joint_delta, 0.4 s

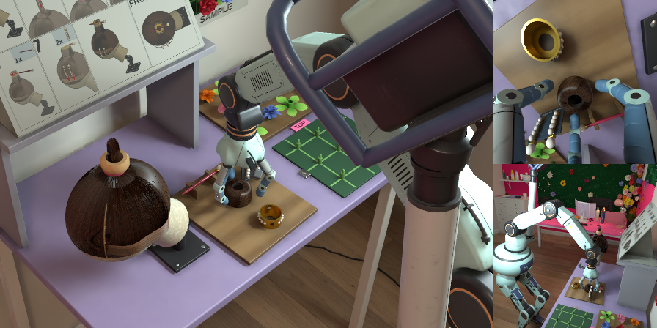R joints 0 45 79 0 46 -45, 563 4 43, -1 1 -100, 70 71 0, 73, tips 0 -45 146, 38 22 146, -38 22 147. Torso joints 206. Base. Camera -351 687 1158, 58 -45 -68, -57 -82 5

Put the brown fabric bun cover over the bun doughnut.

R500507500500490500501t500500500i501501500m500500500 B500500500
